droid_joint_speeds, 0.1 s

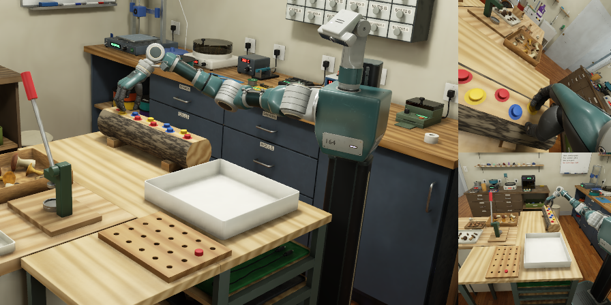R joints 119 117 -76 62 81 -85 -36, 151 -783 141, 4 -3 -100, 91 -42 5, 33, tips 15 22 124, 23 71 124, 7 70 124, -10 40 66, -21 39 59. Torso joints 615. Base. Camera 1965 556 800, -84 -42 -34, -47 88 6

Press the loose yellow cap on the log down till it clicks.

[-0.17, -0.14, 0.35, -0.07, -0.07, -0.19, 0.05, 0.62, 0.000, 0.000, 0.000, 0.000, 0.000, 0.000, 0.000, 0.000, 0.000, 0.000, 0.000, 0.000, 0.000, 0.000, 0.000, 0.001, 0.000, 0.000, 0.00]
